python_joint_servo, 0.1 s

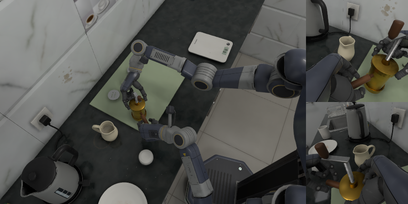R joints 11 65 -5 31 60 -99 -31, 605 -118 1020, -50 49 -72, 71 71 -1, 46, tips 15 5 124, 15 87 125, 6 44 74, -10 40 66, -21 39 59. L joints 11 31 -58 98 -7 -69 99, 543 -55 990, 34 -62 -71, -87 -49 0, 12, tips 15 -28 124, 15 -66 126, 6 -43 75, -10 -40 66, -21 -39 60. Torso joints 636. Base. Camera 379 317 1881, 16 -46 -87, -96 -27 -3
right.servo_j([0.196, 1.133, -0.088, 0.540, 1.039, -1.722, -0.536])
right.gripper.move(0.046)
right.move_thumb(0.015, 0.005, 0.124)
right.move_index(0.015, 0.087, 0.125)
right.move_middle(0.006, 0.044, 0.074)
right.move_ring(-0.010, 0.040, 0.066)
right.move_little(-0.021, 0.039, 0.059)
left.servo_j([0.186, 0.534, -1.012, 1.718, -0.130, -1.210, 1.730])
left.gripper.move(0.012)
left.move_thumb(0.015, -0.028, 0.124)
left.move_index(0.015, -0.066, 0.126)
left.move_middle(0.006, -0.043, 0.075)
left.move_ring(-0.010, -0.040, 0.066)
left.move_little(-0.021, -0.039, 0.060)
torso.move(0.636)
base.move(0.000, 0.000, 0.000)

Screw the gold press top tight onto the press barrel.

right.servo_j([0.211, 1.023, -0.069, 0.747, 1.023, -1.684, -0.400])
right.gripper.move(0.031)
right.move_thumb(0.015, 0.012, 0.124)
right.move_index(0.015, 0.081, 0.125)
right.move_middle(0.007, 0.044, 0.073)
right.move_ring(-0.010, 0.040, 0.064)
right.move_little(-0.021, 0.039, 0.058)
left.gripper.move(0.011)
left.move_index(0.015, -0.066, 0.125)
left.move_middle(0.006, -0.044, 0.074)
left.move_ring(-0.010, -0.040, 0.067)
